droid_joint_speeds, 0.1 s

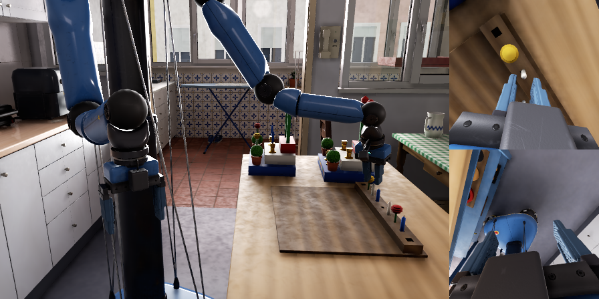R joints 0 8 101 0 -109 0, 481 -216 165, 0 0 -100, 0 -100 0, 94. L joints 34 28 57 -14 -79 66, 500 564 94, -4 26 -97, 99 14 0, 26. Torso joints 830. Base. Camera 1123 -431 495, -80 54 -27, 56 83 0

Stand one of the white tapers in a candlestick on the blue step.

[0.01, 0.01, -0.02, 0.00, 0.01, -0.01, 0.00, -0.01, 0.01, -0.06, -0.01, 0.04, 0.02, 0.72, 0.000, 0.000, 0.000, 0.00]
